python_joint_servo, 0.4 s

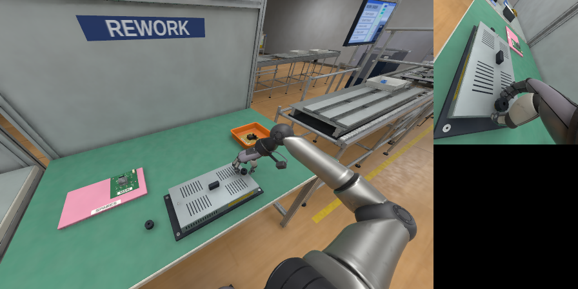R joints 149 98 44 110 -69 -76 -39, 404 -313 864, -1 -1 -100, 59 81 -1, 33, tips 13 16 105, 20 62 105, 5 62 105, -9 33 55. Torso joints 622. Base. Camera 125 -43 1306, 68 -36 -63, -47 -88 0
arm.servo_j([2.606, 1.707, 0.774, 1.912, -1.206, -1.334, -0.680])
arm.gripper.move(0.033)
arm.move_thumb(0.013, 0.016, 0.105)
arm.move_index(0.020, 0.062, 0.105)
arm.move_middle(0.005, 0.062, 0.105)
arm.move_ring(-0.009, 0.033, 0.055)
torso.move(0.622)
base.move(0.000, 0.000, 0.000)

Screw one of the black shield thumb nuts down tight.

arm.servo_j([2.402, 1.228, 0.661, 1.521, -0.685, -1.631, -1.801])
